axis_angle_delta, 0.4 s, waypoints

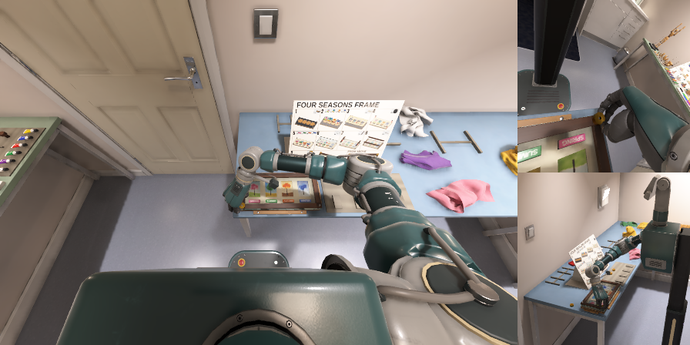R 326 73 830, 1 0 -100, -80 60 -1, 3, tips 6 40 121, 23 62 124, 6 54 122, -9 40 58, -21 40 53. Base. Head 0 62. Camera 120 1 1494, 47 0 -88, 0 -100 0

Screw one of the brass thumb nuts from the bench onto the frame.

position: -0.7 -0.3 0.1; rotation: 0.01 0.01 -1.00 47.9; gripper: 0.3; thumb: 0.9 0.0 0.2; index: 0.0 -0.2 0.0; middle: 0.1 0.4 0.3; ring: -0.1 0.3 -0.2; little: 0.0 0.1 -0.2
base: 0.0 0.0 -0.1
